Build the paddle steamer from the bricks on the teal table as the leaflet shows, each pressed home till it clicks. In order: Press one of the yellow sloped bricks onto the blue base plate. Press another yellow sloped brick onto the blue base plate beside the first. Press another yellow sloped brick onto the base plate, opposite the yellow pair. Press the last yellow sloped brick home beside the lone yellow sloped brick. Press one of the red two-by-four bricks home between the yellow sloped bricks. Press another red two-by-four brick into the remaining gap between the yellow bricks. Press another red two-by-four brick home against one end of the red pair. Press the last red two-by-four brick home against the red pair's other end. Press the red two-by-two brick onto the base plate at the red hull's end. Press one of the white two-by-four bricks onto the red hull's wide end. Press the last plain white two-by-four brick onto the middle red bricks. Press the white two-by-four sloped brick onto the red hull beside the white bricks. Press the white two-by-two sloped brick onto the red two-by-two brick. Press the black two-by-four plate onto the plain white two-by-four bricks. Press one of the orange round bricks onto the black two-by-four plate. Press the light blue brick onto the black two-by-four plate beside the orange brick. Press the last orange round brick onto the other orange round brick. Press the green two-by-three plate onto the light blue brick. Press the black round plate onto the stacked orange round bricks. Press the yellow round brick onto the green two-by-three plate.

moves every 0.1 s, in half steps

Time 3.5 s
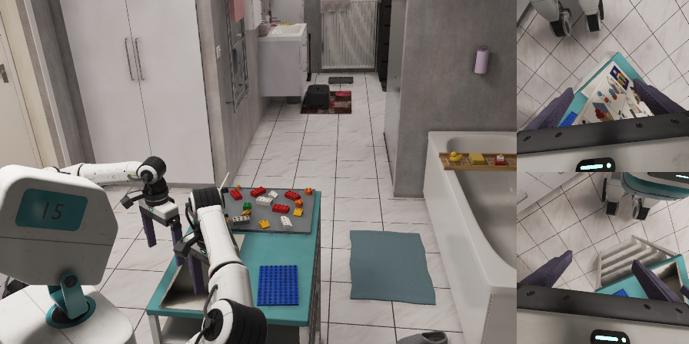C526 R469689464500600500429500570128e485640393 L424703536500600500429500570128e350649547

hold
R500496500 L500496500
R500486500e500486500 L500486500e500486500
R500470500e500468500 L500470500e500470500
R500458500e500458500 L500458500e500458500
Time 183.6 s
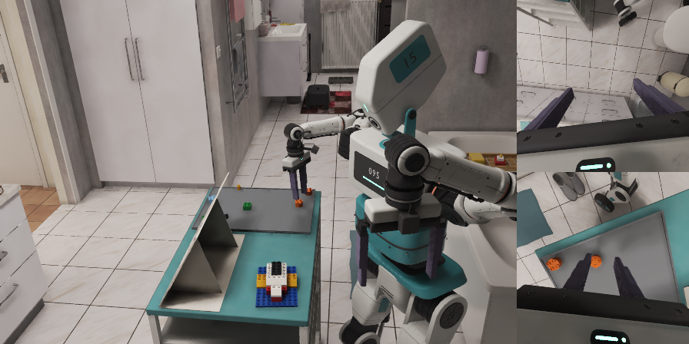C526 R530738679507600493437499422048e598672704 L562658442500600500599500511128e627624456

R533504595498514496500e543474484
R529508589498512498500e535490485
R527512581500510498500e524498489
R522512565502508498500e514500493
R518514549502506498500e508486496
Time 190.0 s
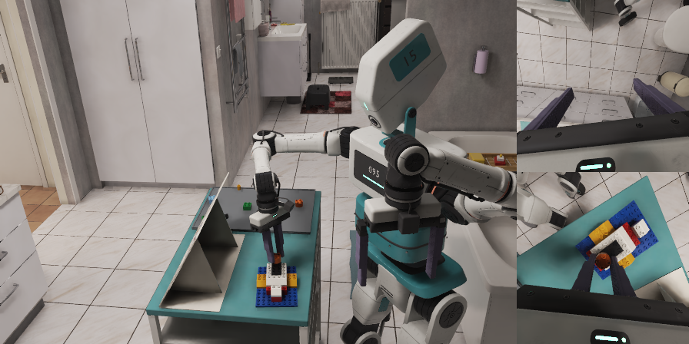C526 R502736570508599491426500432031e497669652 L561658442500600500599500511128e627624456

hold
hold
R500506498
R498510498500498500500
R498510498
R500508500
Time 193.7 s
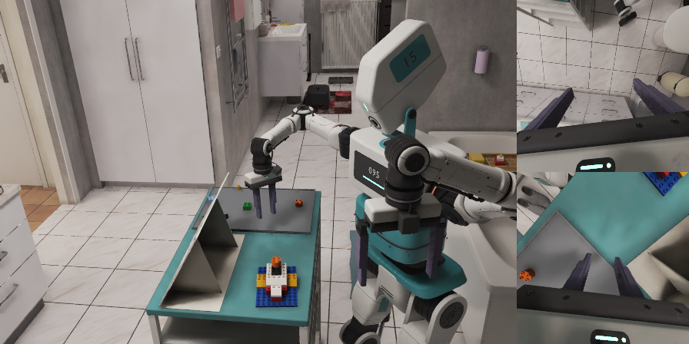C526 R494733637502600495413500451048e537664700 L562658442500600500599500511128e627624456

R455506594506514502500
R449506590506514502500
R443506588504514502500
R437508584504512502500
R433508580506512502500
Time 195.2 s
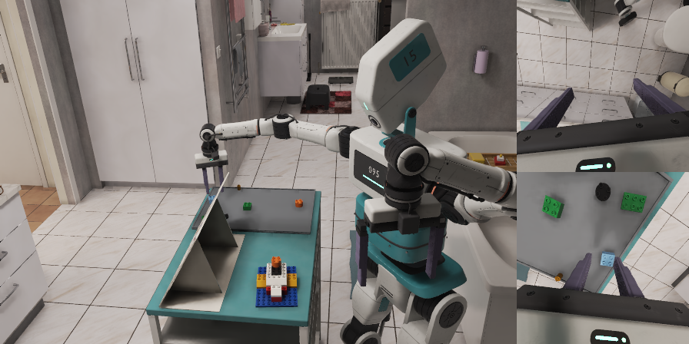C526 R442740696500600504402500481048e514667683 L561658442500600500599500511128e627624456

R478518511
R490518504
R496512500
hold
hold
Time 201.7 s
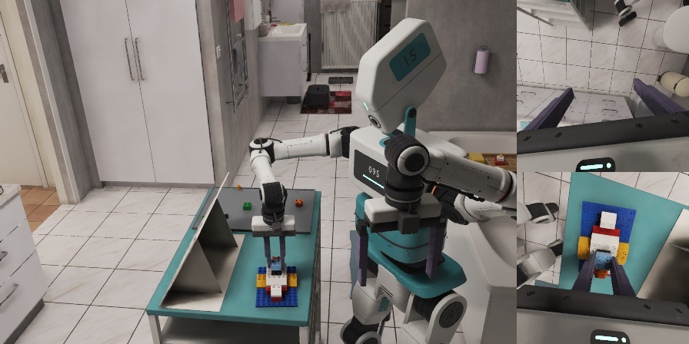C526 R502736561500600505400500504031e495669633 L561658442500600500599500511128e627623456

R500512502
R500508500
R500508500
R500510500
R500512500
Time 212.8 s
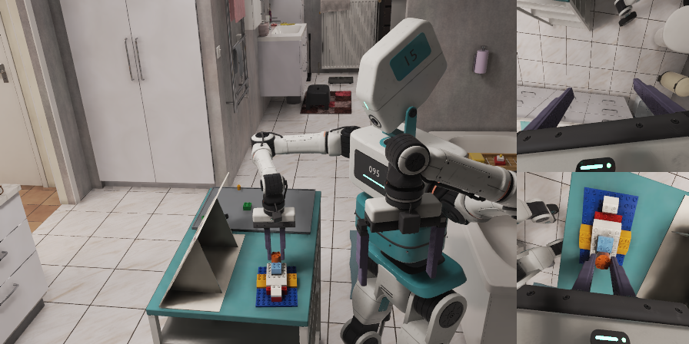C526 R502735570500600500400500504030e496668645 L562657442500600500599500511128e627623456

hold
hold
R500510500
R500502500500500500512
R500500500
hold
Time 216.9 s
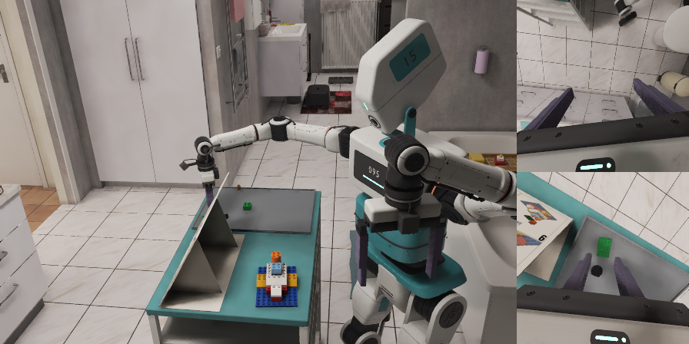C526 R439742665501600500481500598048e513667681 L561658442500600500599500511128e627623456

R482514495
R492508498
R498504498
hold
R500500500
R500502500
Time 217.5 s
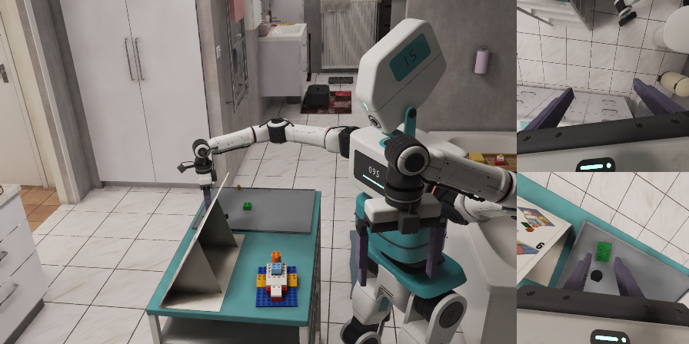C526 R438744665500600500482500598048e511668679 L562658442500600500599500511128e627623456

R500512500
R500524500
R500530500
R500530500
R500524500
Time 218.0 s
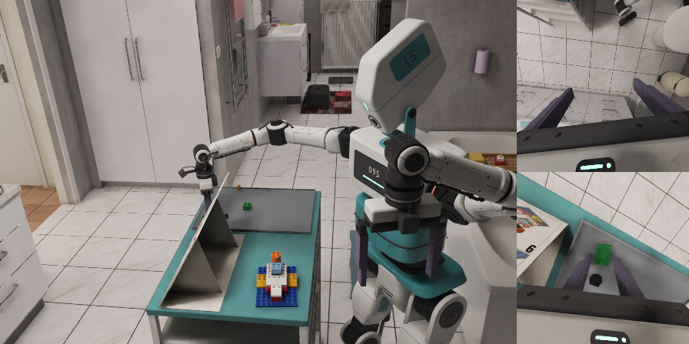C526 R438750665500600500482500598048e511670678 L561658442500600500599500511128e627623456

R500516500
R500508500
hold
hold
R500500500500498502460
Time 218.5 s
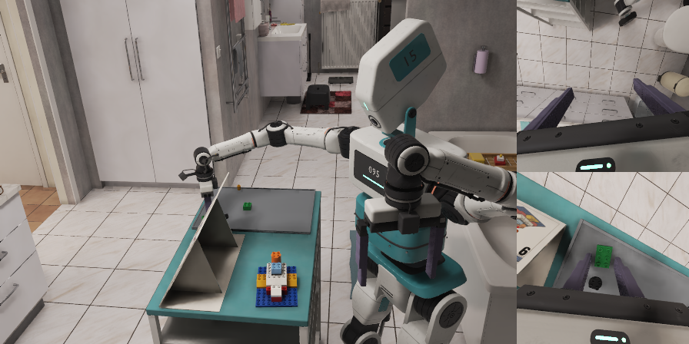C526 R438752665500600500482500598048e510671678 L561658442500600500599500511128e627623456

R500500500500498502460
R500500500500500500460
hold
R500500498500500500466
hold
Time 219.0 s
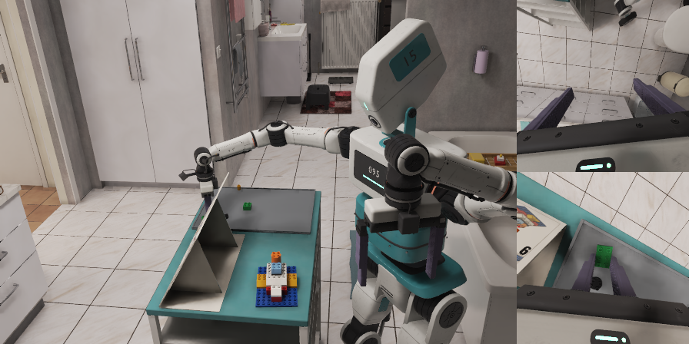C526 R438752664500600500481500598031e511671678 L561658442500600500599500511128e627623456

hold
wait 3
R502490500
R508478500
R520468501
R536464501
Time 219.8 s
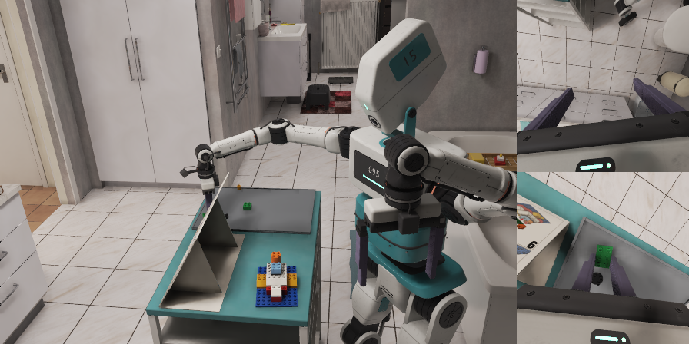C526 R439749664499600500481500598031e513669681 L561658442500600500599500511128e627623456

R558462502
R576464503
R590468501
R600472502
R604476502
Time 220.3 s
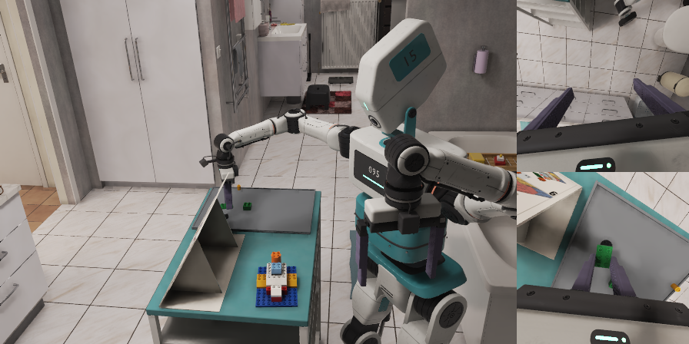C526 R461738665498600501481499598031e530665696 L561658442500600500599500511128e627623456

R606480498
R605482488
R601480478
R594480459498496496500e545500520
R586482443498490496500
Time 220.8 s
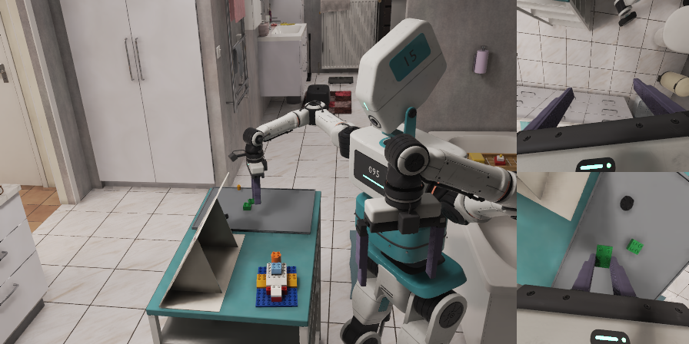C526 R488733660499600500480500598031e549662705 L562658442500600500599500511128e627623456

R571484427500480496500
R559484416500470496500
R545486406500464498500
R534488399498460498500
R522490397498456498500
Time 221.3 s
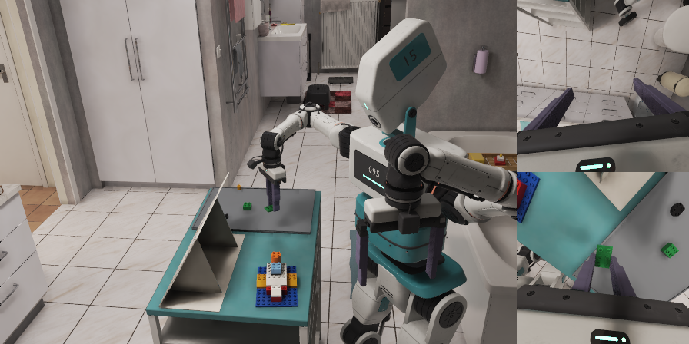C526 R503728636499600500454499589031e540663701 L562658442500600500599500511128e627623456

R516492397500454498500
R508492394500454500500
R502492394498454500500e405502422
R498494394498452500500e413496413
R496494394498452500500
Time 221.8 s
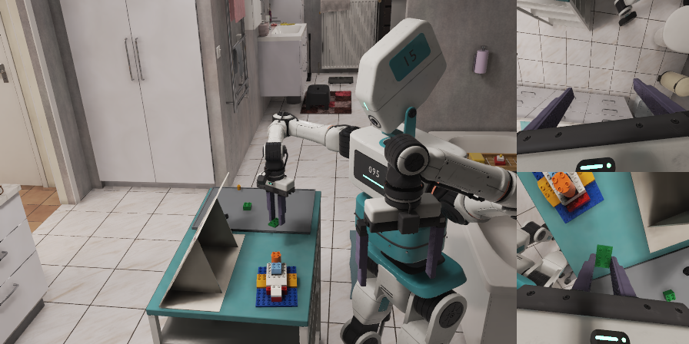C526 R505726610500600501423500564031e513664681 L561658442500600500599500511128e627623456

R494494394498454500500
R494494394498454500500
R496496396498456500500
R496496398498460500500
R493500406498468502500
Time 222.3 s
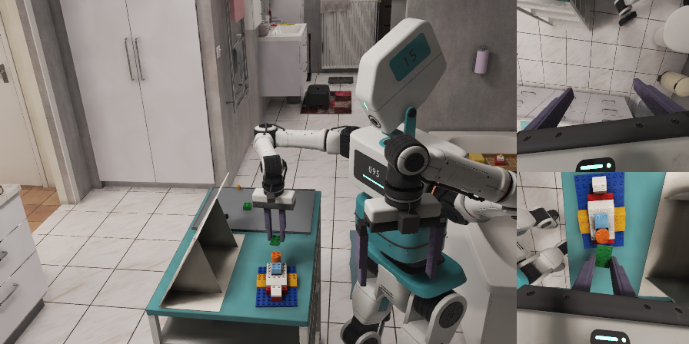C526 R503725579501600501402500522031e498664653 L561658442500600500599500511128e627623456

R495504420498474502500
R496506438498480500500e490496444
R498508454498488500500
R497510470498494500500
R499510482498496502500
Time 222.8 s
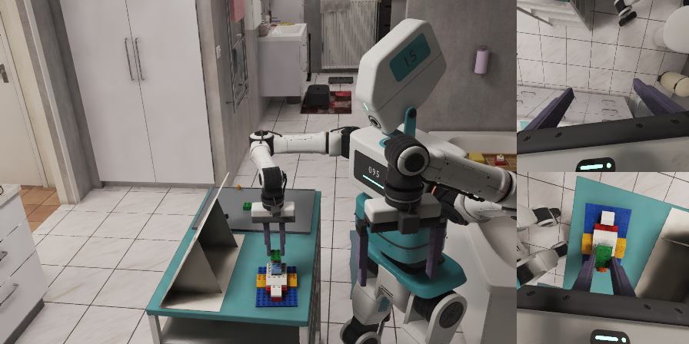C526 R502727563500600501400500505031e495665637 L561658442500600500599500511128e627624456

R498508492
R500506496500498500500
R500504498
hold
hold
hold
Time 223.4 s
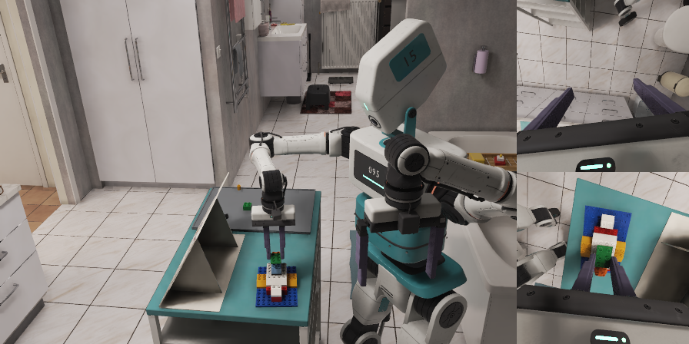C526 R502728561500600500400500504031e495665636 L561658442500600500599500511128e627624456

R500508502
R500514502500502500500
R500520502
R500520500
R500518500
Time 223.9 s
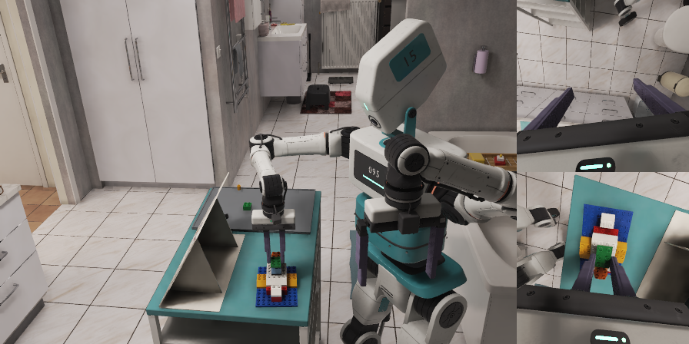C526 R502733562500600500400500505031e495667636 L561658442500600500599500511128e627624456

R500516502
R500512502
R500508500
R500508500
R500510500
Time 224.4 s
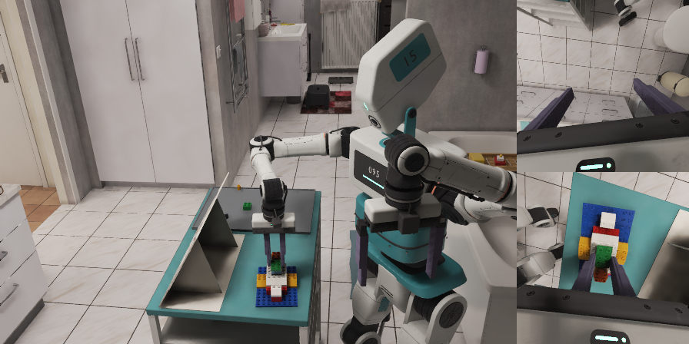C526 R502736562500600500400500505031e495669637 L562658442500600500599500511128e627624456

R500512500
R500514500
R500518500
R500518500
R500518500
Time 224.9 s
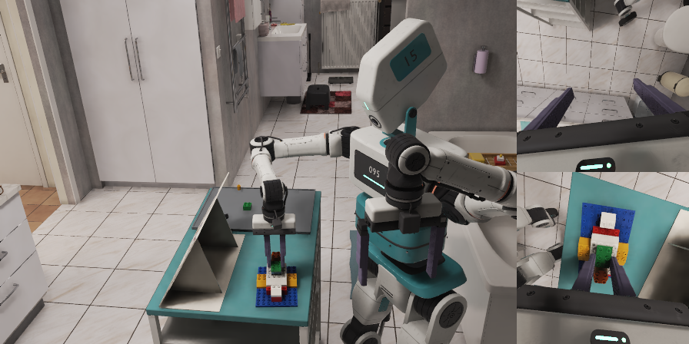C526 R502736562500600500400500505031e495669637 L562657442500600500599500511128e627623456

hold
hold
R500510500
R500502500500500500511
R500500500
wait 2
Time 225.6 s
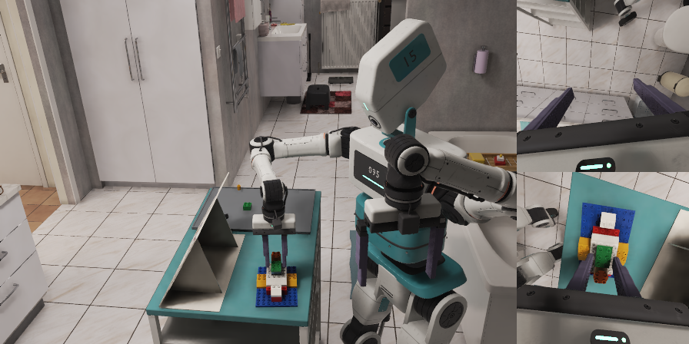C526 R502736562500600500400500505042e495669637 L561658442500600500599500511128e627624456

R500498500
R500490502
R502478506
R501468516500502500500
R503462532500504500506
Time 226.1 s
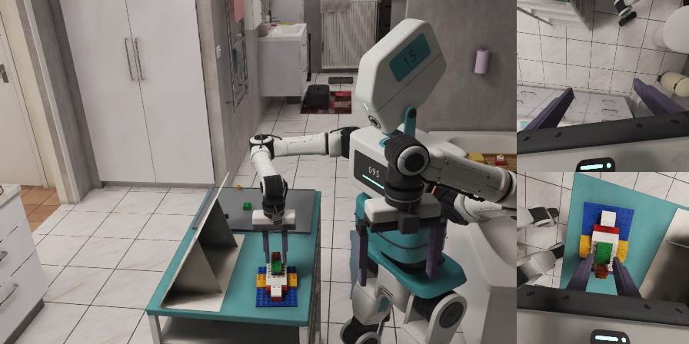C526 R502732564500600500400500505042e495667639 L561658442500600500599500511128e627623456

R504466556500508500500
R505476578500512498500
R505488592502516498500
R506500600502518500500
R506506602500520500500
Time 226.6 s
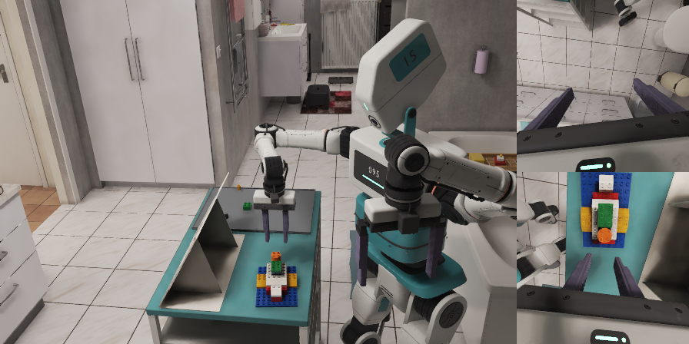C526 R504727585499600500402499517048e500665660 L561658442500600500599500511128e627624456

R504506602500520498500
R502506604502522498500
R498508604502524500500
R494506602502524500500
R492504602502524498500
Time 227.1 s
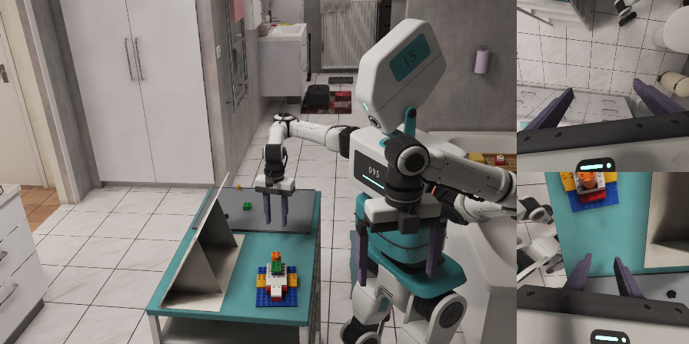C526 R504729613499600499407500538048e519665687 L561658442500600500599500511128e627624456

R488504602502524498500
R482504601502524500500
R478502601502524500500
R474502601500524500500
R470502599500524500500
